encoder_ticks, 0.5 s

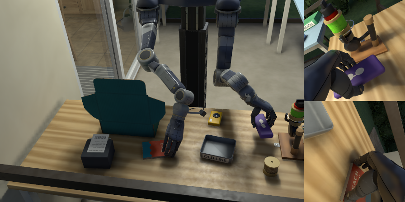R joints -19 68 -74 27 26 -60 41, 666 49 20, 7 -35 -94, 98 21 -1, 86, tips 8 -4 125, 21 95 127, 4 99 125, -12 96 121, -27 95 107. L joints 5 34 12 82 -45 -101 78, 502 426 80, 17 5 -98, 25 -97 0, 51, tips 16 -15 124, 21 -81 125, 4 -80 125, -13 -80 122, -28 -79 109. Torso joints 552. Camera 1606 329 1030, -75 -28 -60, -29 95 -9
1834,2826,1207,2353,2339,1364,2519,86,8,-4,125,21,95,127,4,99,125,-12,96,121,-27,95,107,2106,2438,2180,2983,1542,903,2935,51,16,-15,124,21,-81,125,4,-80,125,-13,-80,122,-28,-79,109,552

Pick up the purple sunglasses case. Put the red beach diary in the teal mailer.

1837,2821,1219,2363,2347,1374,2530,96,15,-17,121,21,109,122,4,110,123,-13,109,119,-27,106,101,2106,2438,2180,2983,1542,903,2935,37,16,-32,121,21,-72,124,4,-74,124,-12,-78,122,-28,-78,109,552
